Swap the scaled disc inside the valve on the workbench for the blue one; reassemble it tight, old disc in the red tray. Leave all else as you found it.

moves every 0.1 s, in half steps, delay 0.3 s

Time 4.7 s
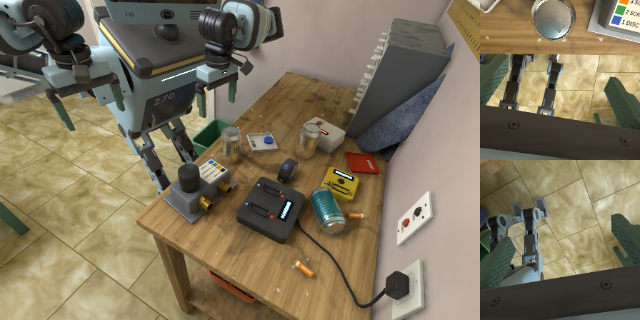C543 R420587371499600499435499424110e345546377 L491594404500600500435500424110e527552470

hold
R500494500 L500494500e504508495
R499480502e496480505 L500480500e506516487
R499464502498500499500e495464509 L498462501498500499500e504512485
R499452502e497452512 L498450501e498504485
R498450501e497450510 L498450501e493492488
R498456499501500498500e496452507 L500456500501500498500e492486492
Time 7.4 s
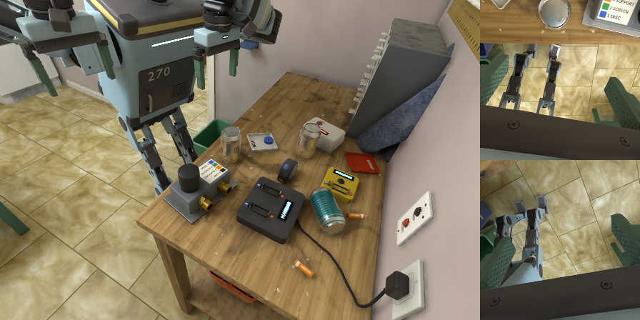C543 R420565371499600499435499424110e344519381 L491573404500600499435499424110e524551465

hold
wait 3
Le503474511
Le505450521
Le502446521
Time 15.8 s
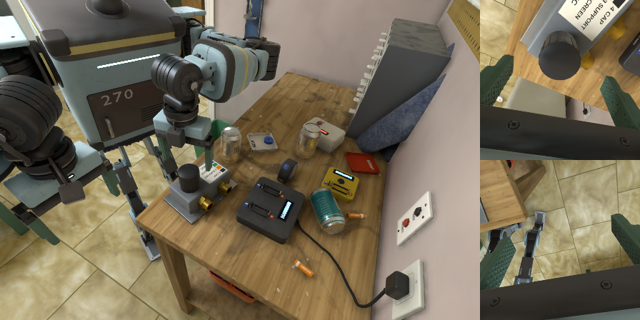C543 R437599312500600500449500414110e367576309 L476604354500600500597500474100e519561416

L500556500
L500542500
L500526500
L500512500
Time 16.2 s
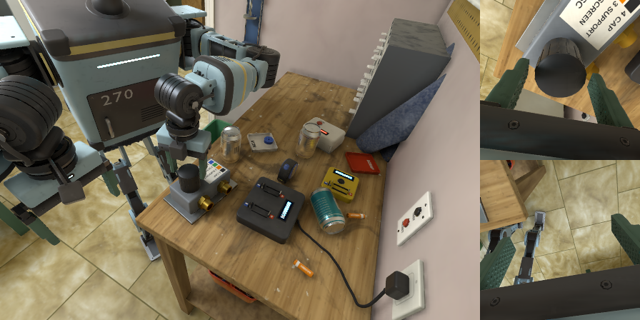C543 R437599312500600500449500414110e367576309 L476614354500600500597500476068e520566417

L500506500
hold
hold
L500500500500500500460
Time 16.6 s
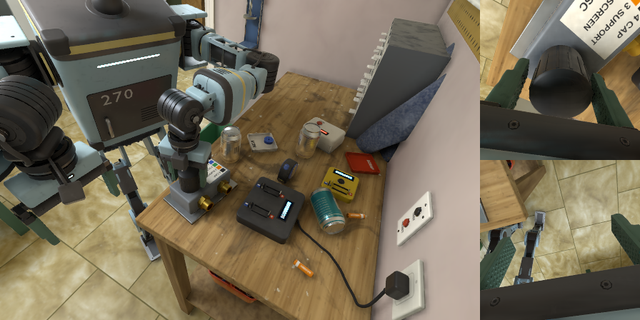C543 R437599312500600500449500414110e367576309 L476621354500600500597500477068e520570417

L500500500500500500460
L500500500500500500460
L499500502500500500490
L499500502500500500490
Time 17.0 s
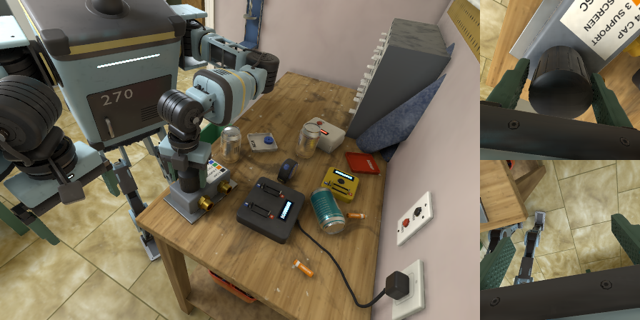C543 R437599312500600500449500414110e367576309 L476621354500600500597500477060e520570417

L499500502500500500490
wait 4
L499504502
L500508500
L500512500
R500500500 L498516499500492500500
L500516500500454500500
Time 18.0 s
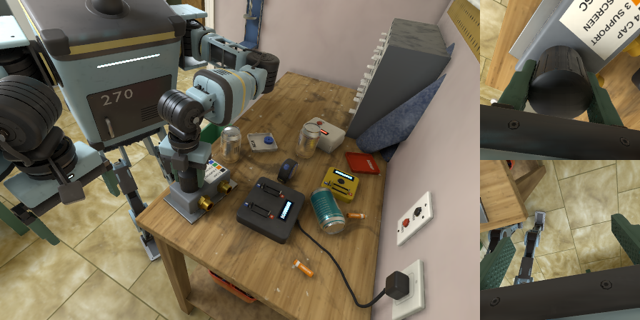C543 R437599312500600500449500414110e367576309 L476621354500600500597500477053e520570417

L500516500500420500500
L500516500500438500500
L500516500500474500500
hold
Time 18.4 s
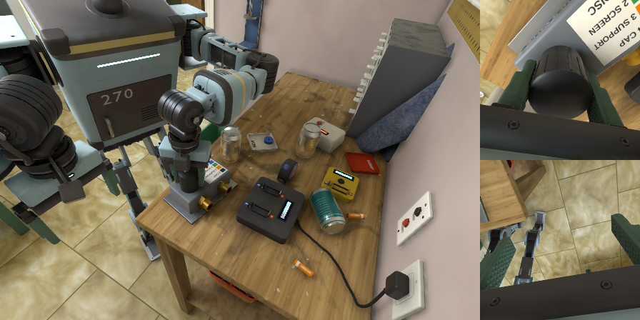C543 R437599312500600500449500414110e367576309 L476621354500600500600500498053e520570417

hold
L500512500500456500500e500498500
L500506500500414500500
L500502500500398500500
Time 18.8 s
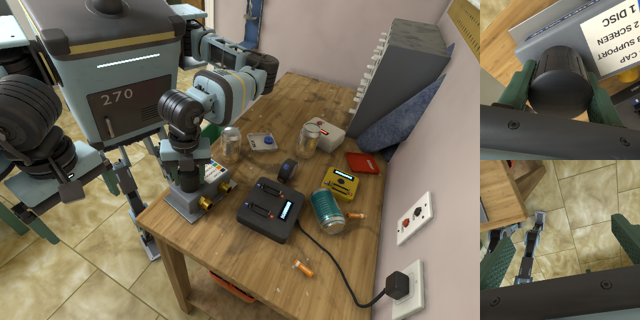C543 R437599312500600500449500414110e367576309 L476621354500600500598500518053e520571417

L500500500500396500500
L500500500500396500500e500498500
L500500500501398498500
L500500500501398498500
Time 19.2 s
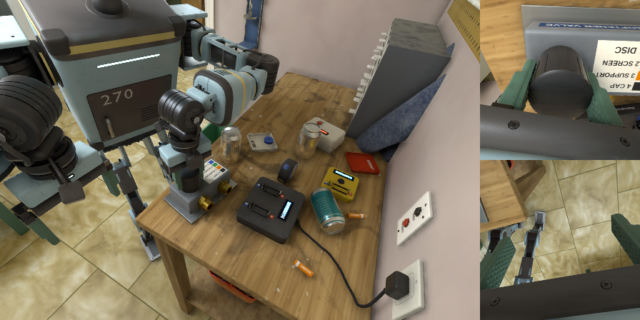C543 R437599312500600500449500414110e367576309 L476621354500600500571500571053e520571417

L500500500501398498500
L500500500501398498500e500498500
L499500502501398498500
L499500502501398498500
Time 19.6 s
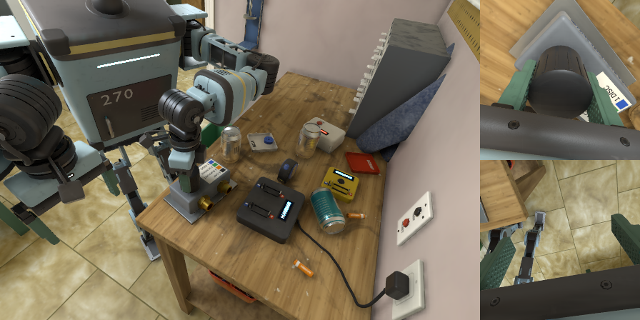C543 R437599312500600500449500414110e367576309 L476621354500600500501500600053e520571417

L499500502501398498500
L499500502501398498500e498498499
L499500502501398498500
L499500502500398500500
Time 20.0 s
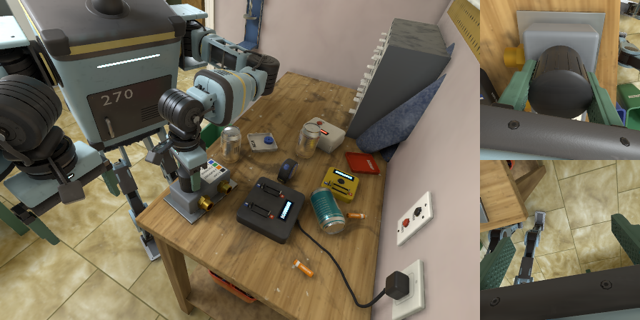C543 R437599312500600500449500414110e367576309 L476621354500600499431500572053e520571417

L499500502502398501500e498500499
L499500502502398501500
L497500500500398500500
L497500500502398501500
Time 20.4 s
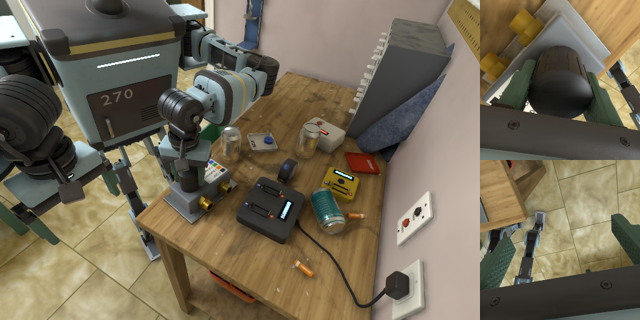C543 R437599312500600500449500414110e367576309 L476621354500600500400500503053e520572417

L497500500502398501500e500500497
L497500500500398500500
L497500500500398500500
L497500500502400501500
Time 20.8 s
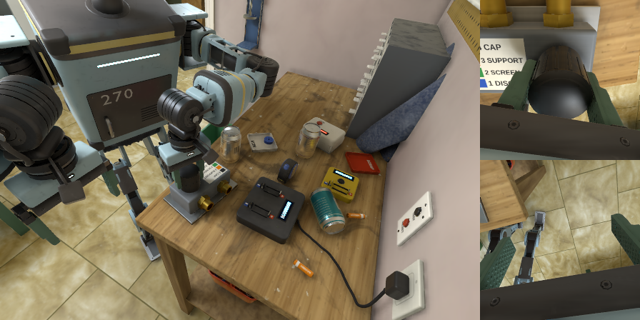C543 R437599312500600500449500414110e367576309 L476621354500600500433500425053e520572417

L498500499500400500500
L498500499500398500500e498500499
L498500499500404500500
L498500499500440500500
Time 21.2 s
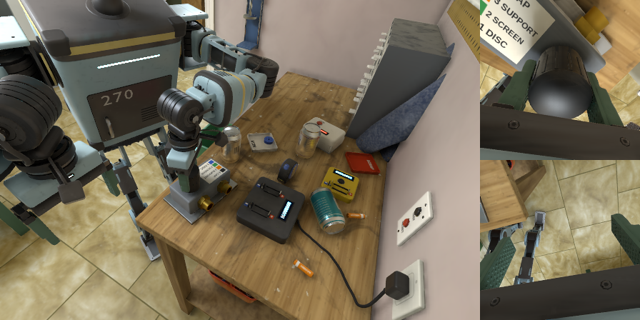C543 R437599312500600500449500414110e367576309 L476621354500600500494500400053e520573417

hold
hold
L497500500500500500500
hold
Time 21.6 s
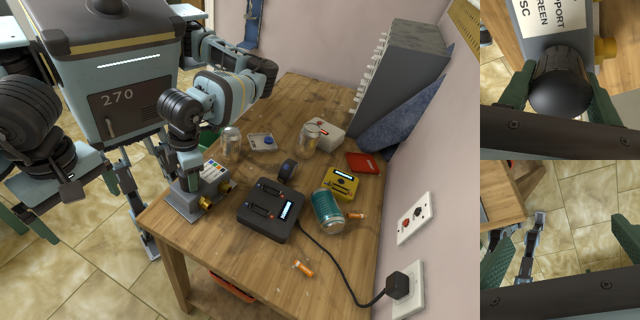C543 R437599312500600500449500414110e367576309 L476621354500600500548500412053e520574417

hold
L498500499500506500513
L498500499500516500500
L500500500500550500500
L502500501500586500500
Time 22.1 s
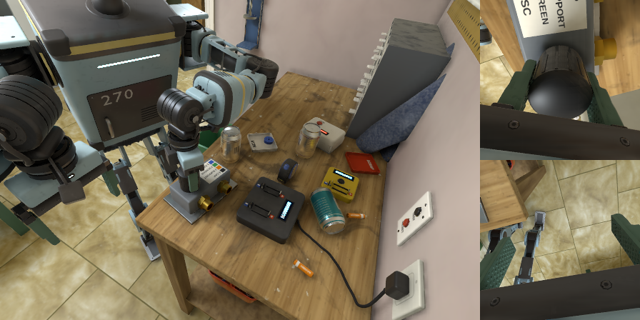C543 R437599312500600500449500414110e367576309 L476621354500600500548500413053e520574417

L502500501500600500500e502492501
L500500500500602500500
L500500500502604501500
L500500500502604501500
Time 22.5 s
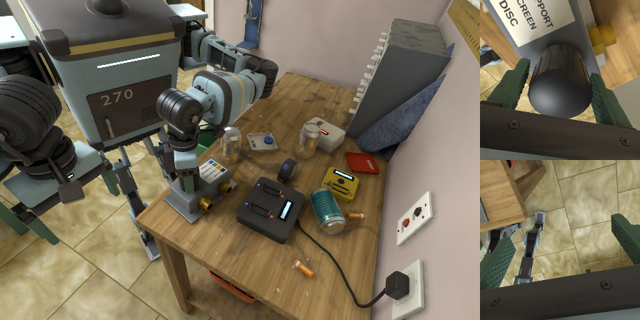C543 R437599312500600500449500414110e367576309 L476620354500600500514500401066e520574417

L500500500500604500500e500492500
L500500500500604500500
L500500500500604500500
L500500500500604500500
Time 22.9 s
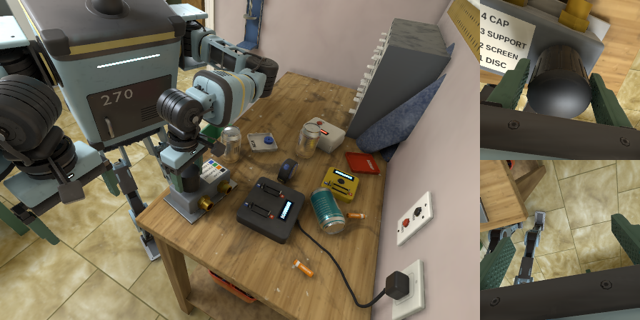C543 R437599312500600500449500414110e367576309 L476620354500600500440500420066e520573417

L500500500500604500500e502494501
L500500500500604500500
L500500500500604500500
L500500500500604500500
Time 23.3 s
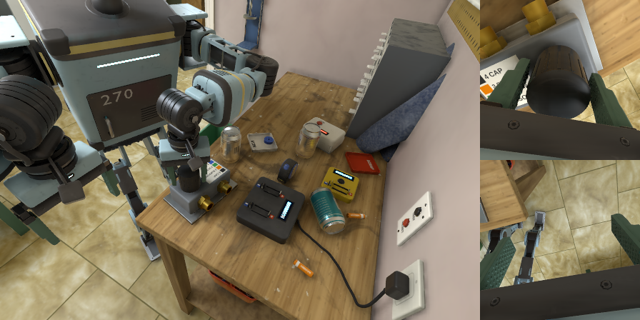C543 R437599312500600500449500414110e367576309 L476620354500600500401500487066e520572417

L503500500500604500500e500494500
L503500500502604501500
L500500500500604500500
L497500500500604500500
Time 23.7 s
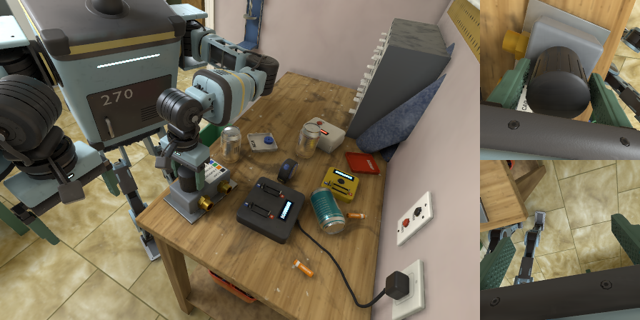C543 R437599312500600500449500414110e367576309 L476621354500600500421500561066e520572417

L500498500500604500500e500492500
L500500500500604500500
L500500500500604500500
L500502500500604500500
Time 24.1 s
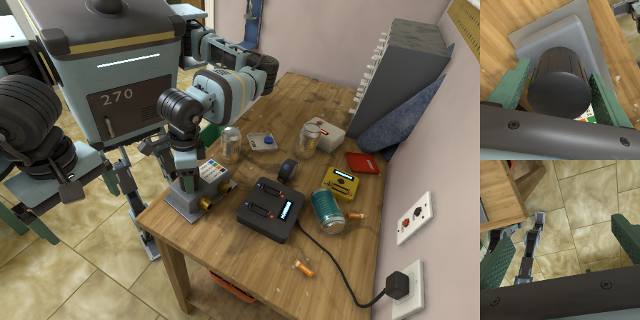C543 R437599312500600500449500414110e367576309 L476620354500600500488500599066e520571417

L500500500500604500500e502496501
L500500500500604500500
L500500500500604500500
L500500500502604501500
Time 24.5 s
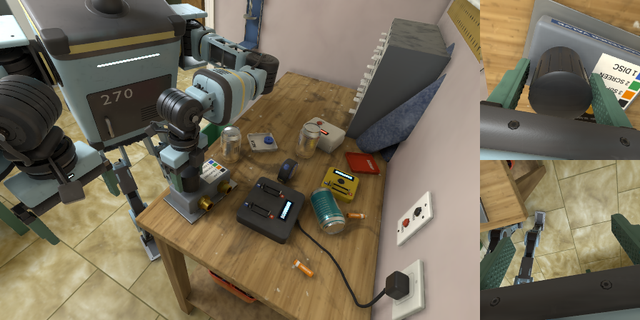C543 R437599312500600500449500414110e367576309 L476620354500600500562500578066e520571417

L500500500502604501500e502494501
L500500500500598500460
L500500500500558500460
L500500500500514500460
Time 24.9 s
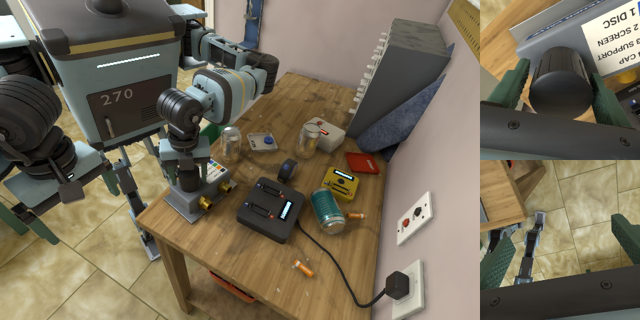C543 R437599312500600500449500414110e367576309 L476620354500600500599500511066e520570417

L500500500499484502460
L500500500499462502490
L500500500500432500490
L500500500500406500490e500498500
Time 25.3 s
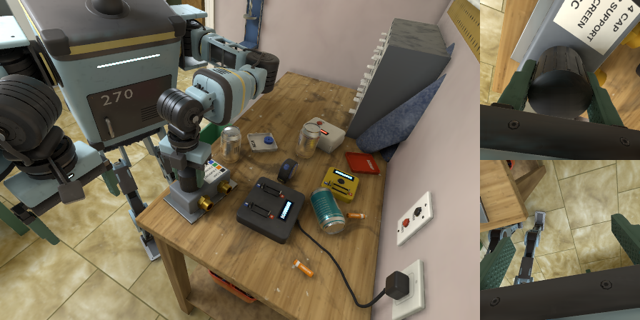C543 R437599312500600500449500414110e367576309 L476620354500600500594500466054e520570417

L500500500500394500500
L500500500500392500500
L500500500498392499500
L500500500498394499500e500496500
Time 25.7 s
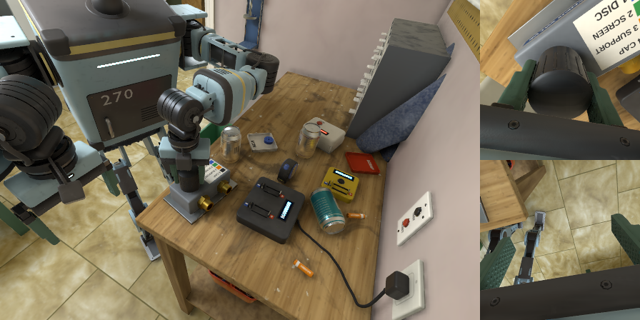C543 R437599312500600500449500414110e367576309 L476620354500600500599500514054e520570417

L500500500498394499500
L500500500498392499500
L500500500501392498500
L500500500501394498500e498496499
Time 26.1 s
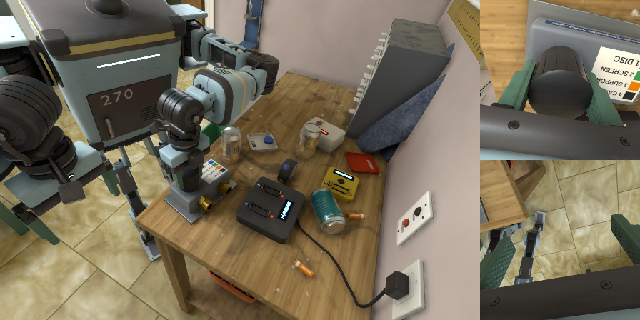C543 R437599312500600500449500414110e367576309 L476620354500600500558500582054e520570417

L500500500501394498500
L500500500501392498500
L500500500501392498500
L500500500501394498500e500498497
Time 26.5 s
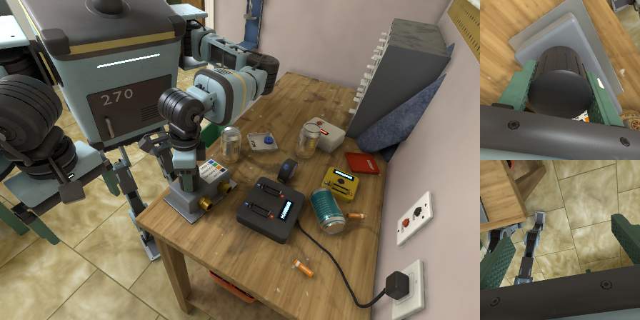C543 R437599312500600500449500414110e367576309 L476620354499600500480500598054e520571417

L500500500501394498500
L500500500501392498500
L500500500503392500500e497498498
L500500500503392500500
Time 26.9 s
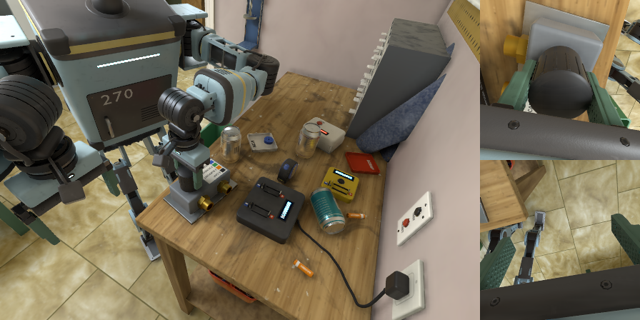C543 R437599312500600500449500414110e367576309 L476620354499600499415500553054e520571417

L500500500503392500500
L500500500503394500500
L500500500503394500500e497500498
L500500500502392501500
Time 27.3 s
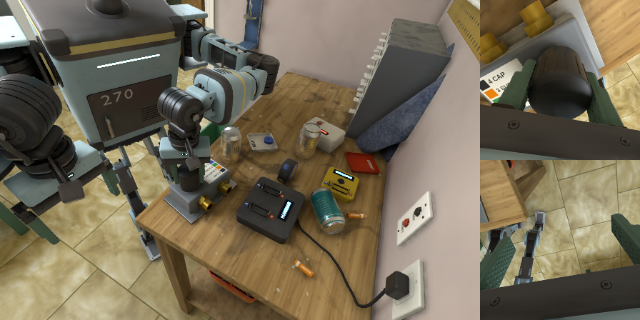C543 R437599312500600500449500414110e367576309 L476620354500600499403500475054e520571417

L500500500502392501500
L500498500502394501500e498500499
L500496500502394501500
L500492500502400501500
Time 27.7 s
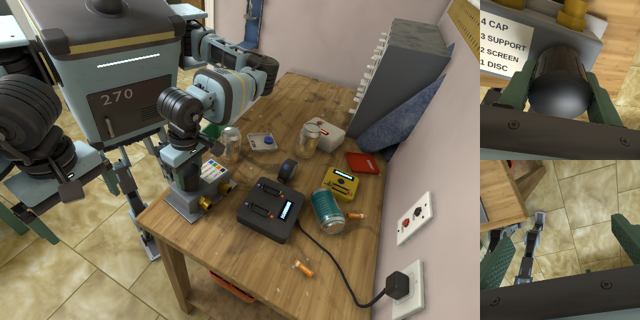C543 R437599312500600500449500414110e367576309 L476620354500600499452500412054e520572417

L500492500502438501500
L500492500502478501500
hold
hold
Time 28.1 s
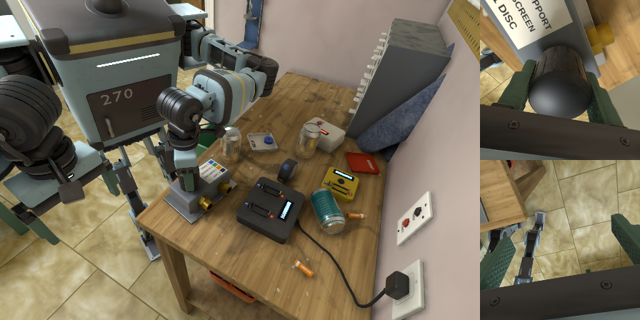C543 R437599312500600500449500414110e367576309 L476620354500600500528500404054e520573417

L499492502502504501513
L499492502502514501500
L499492502502552501500
L499504502502590501500e501494498
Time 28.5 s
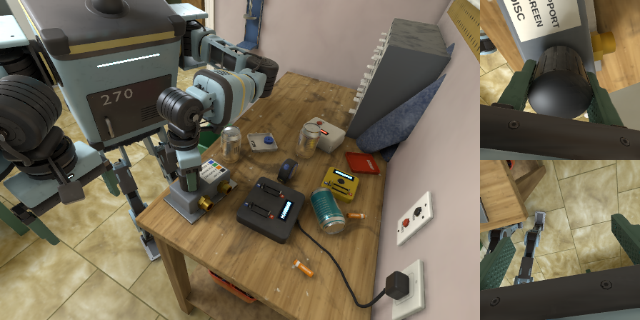C543 R437599312500600500449500414110e367576309 L476620354500600500538500407054e520573417

L500504500500606500500
L502502501500610500500
L500500500500610500500
L500502500502610501500e500494500
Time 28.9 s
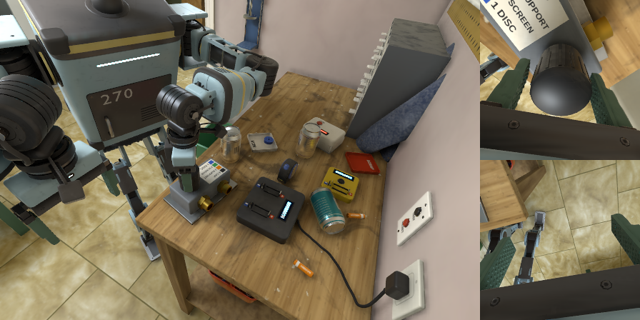C543 R437599312500600500449500414110e367576309 L476619354500600500491500400067e520572417

L500500500502610501500
L501500498500610500500
L500502500500610500500
L500500500500608500500e500494500
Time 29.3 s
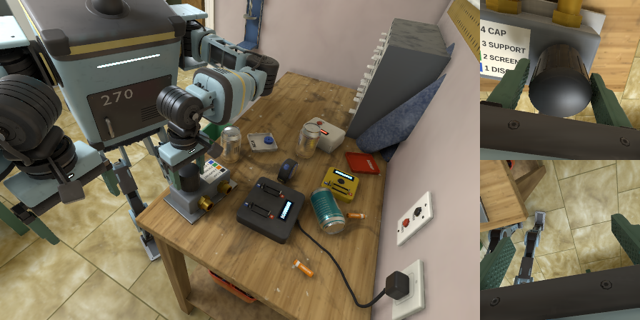C543 R437599312500600500449500414110e367576309 L476619354500600500426500432067e520571417

L500500500500608500500
L500500500500610500500
L500502500500610500500
L500502500500610500500e500494500
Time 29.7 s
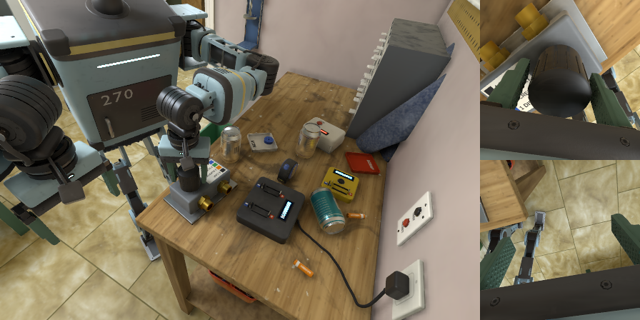C543 R437599312500600500449500414110e367576309 L476619354500600500400500509067e520571417

L500502500502610501500
L500500500500610500500
L500500500500610500500
L500500500500610500500e500496500
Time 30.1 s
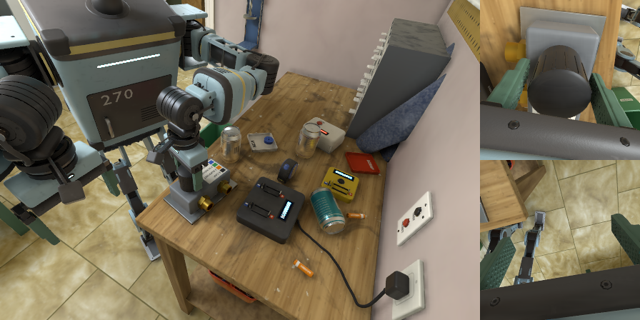C543 R437599312500600500449500414110e367576309 L476619354500600500440500580067e520570417

L500500500500608500500
L500500500500608500500
L500502500502610501500e500498500
L500502500500610500500
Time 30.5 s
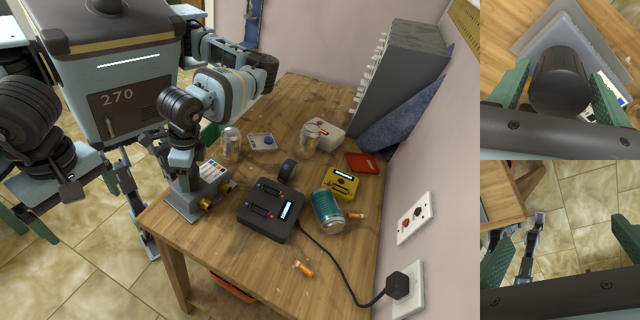C543 R437599312500600500449500414110e367576309 L476620354500600500519500598067e520570417

L500500500499610502500
L500500500500610500500
L500500500500610500500e500494500
L500500500500602500460
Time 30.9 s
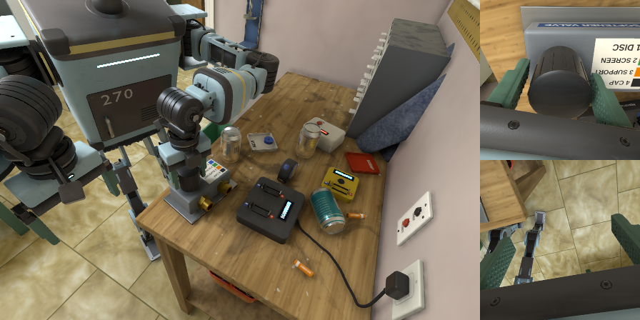C543 R437599312500600500449500414110e367576309 L476620354500600500585500553067e520570417

L500500500500560500460
L500500500500516500460
L500500500500484500490
L500500500500462500490
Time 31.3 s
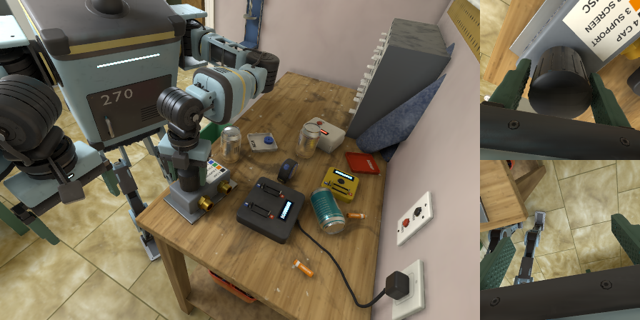C543 R437599312500600500449500414110e367576309 L476620354500600500597500474057e520570417

L500500500500432500490
L500500500500408500500e500498500
L500500500500398500500
L500500500500396500500
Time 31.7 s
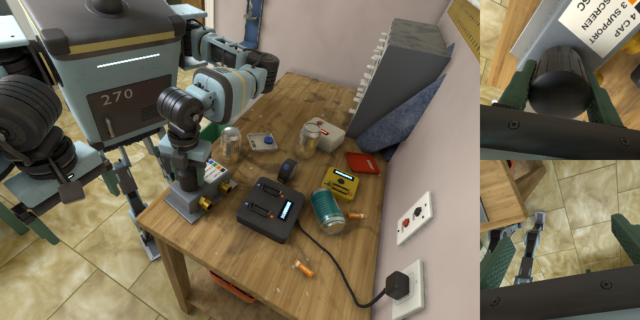C543 R437599312500600500449500414110e367576309 L476620354500600500598500480053e520570417

L500500500500396500500e500498500
L500500500500396500500
L500500500500396500500
L500500500500396500500
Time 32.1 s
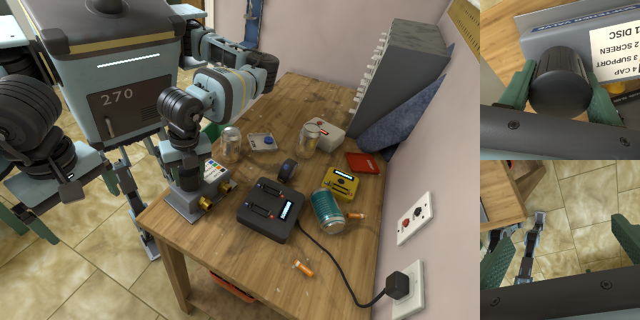C543 R437599312500600500449500414110e367576309 L476620354500600500586500551053e520570417

L500500500500396500500e500498500
L500500500500396500500
L500500500500396500500
L500500500501396498500
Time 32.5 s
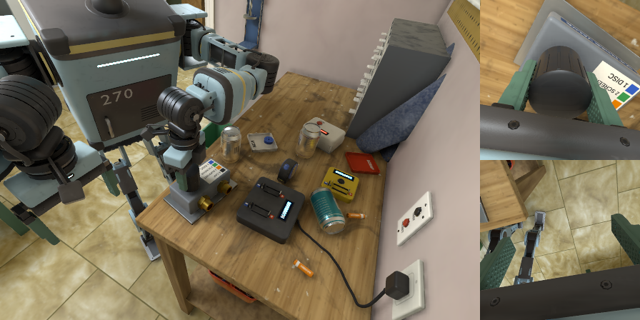C543 R437599312500600500449500414110e367576309 L476620354500600500524500597053e520571417

L500500500501396498500e500498497
L500500500501396498500
L500500500501396498500
L500500500501396498500
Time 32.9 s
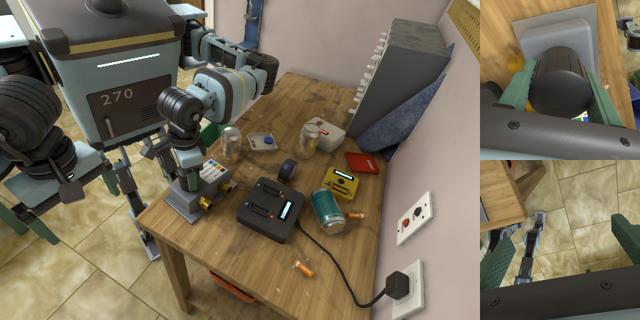C543 R437599312500600500449500414110e367576309 L476619354500600500448500585053e520571417

L500500500501396498500e498496499
L500500500501396498500
L500500500501396498500
L500500500501396498500
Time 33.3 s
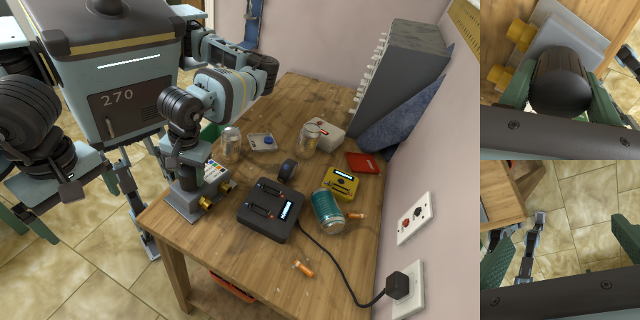C543 R437599312500600500449500414110e367576309 L476619354500600500403500523053e520572417

L499496502503396500500e498496499
L499492502503404500500
L499492502501440498500
hold
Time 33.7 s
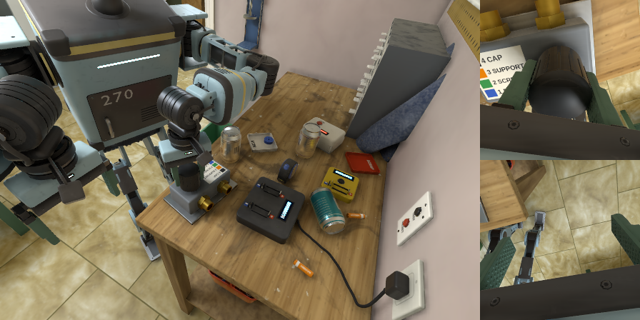C543 R437599312500600500449500414110e367576309 L476619354500600499415500447053e520572417

hold
L500492500502500501500
hold
hold
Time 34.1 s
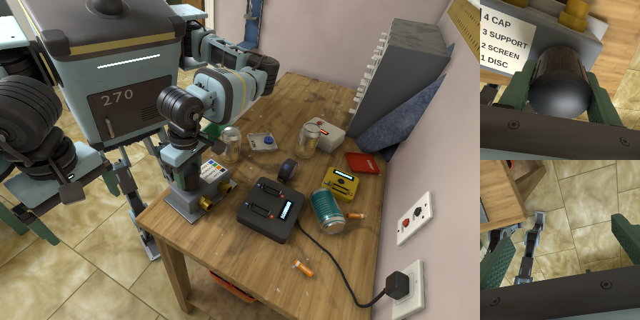C543 R437599312500600500449500414110e367576309 L476619354500600500448500415053e520572417

L500496500500464500500
L500500500502428501500
L500500500502416501500
L500500500502416501500e498498499
L500496500502416501500
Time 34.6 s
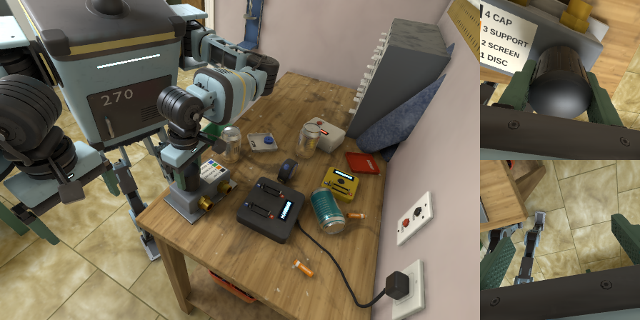C543 R437599312500600500449500414110e367576309 L476619354500600499457499410053e520572417

L500494500502422501500
L500492500502452501500
hold
L499492502502498501500
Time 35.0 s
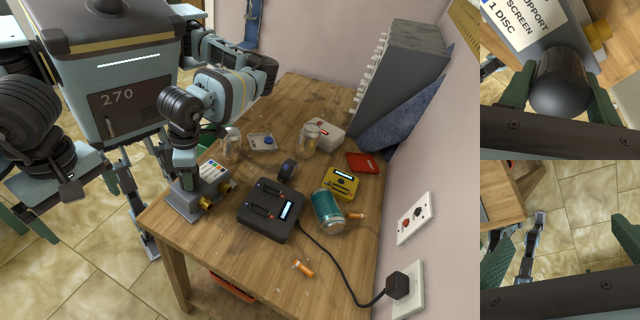C543 R437599312500600500449500414110e367576309 L476619354500600500520500402053e520572417

hold
L499492502502500501514
L499492502502504501500
L499492502502514501500
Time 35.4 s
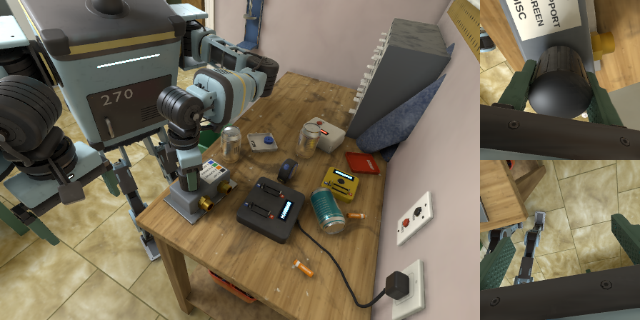C543 R437599312500600500449500414110e367576309 L476619354500600500540500408053e520573417

L499502502502550501500
L500504500500586500500e500496500
L500502500500600500500
L500502500500604500500
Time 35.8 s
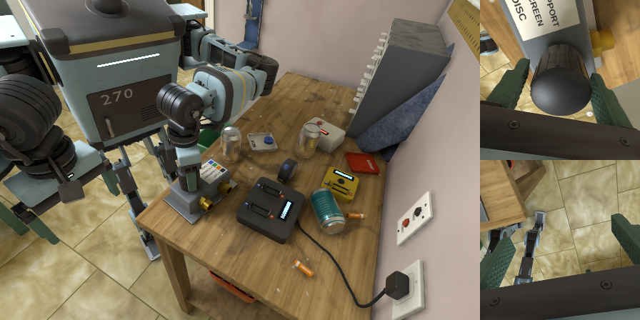C543 R437599312500600500449500414110e367576309 L476618354500600500531500405067e520572417

L500502500500606500500
L500500500500604500500e501494498
L500500500500604500500
L500500500500606500500
